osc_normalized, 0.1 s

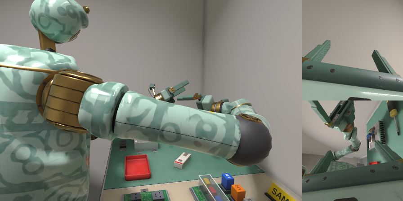R 544 -139 204, -14 98 -12, 44 -5 -90, 110. L 662 -37 284, 76 -47 45, -64 -67 38, 110. Base. Camera -23 -586 388, 64 74 -19, 75 -66 -3

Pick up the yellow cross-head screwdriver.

[0.000, 0.000, 0.000, 0.000, 0.000, 0.000, -1.00, 0.061, -0.006, -0.146, 0.002, 0.159, 0.095, -1.00, 0.000, 0.000, 0.000]
